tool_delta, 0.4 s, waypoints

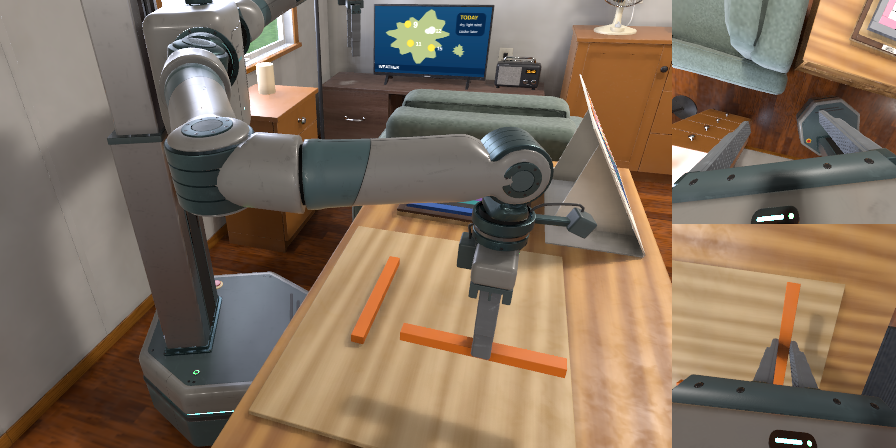R 185 483 490, 0 100 -1, -36 -1 -93, 21. L 45 302 1569, 0 100 0, 7 0 -100, 128. Base. Camera 595, -2 51 86, 100 3 0

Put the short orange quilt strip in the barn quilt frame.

R481331495501500501497 L500500500500500500500 B500500500
